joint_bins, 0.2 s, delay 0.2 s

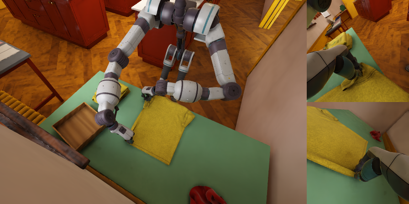R joints 90 9 -69 41 97 -68 -69, 881 48 21, 1 0 -100, 0 100 0, 0, tips 21 47 154, 31 65 156, 6 63 154. L joints 72 43 -71 116 75 -59 -26, 524 -3 26, 0 0 -100, 0 100 0, 0, tips 20 -48 154, 31 -62 155, 6 -60 155. Torso joints 486. Base. Camera 1131 350 974, -51 -26 -82, -48 88 2

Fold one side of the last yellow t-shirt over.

129 129 128 131 127 127 130 0 128 128 128 128 128 128 128 128 128 132 129 130 132 129 124 132 1 128 128 128 128 128 128 128 128 128 128 128 128 128
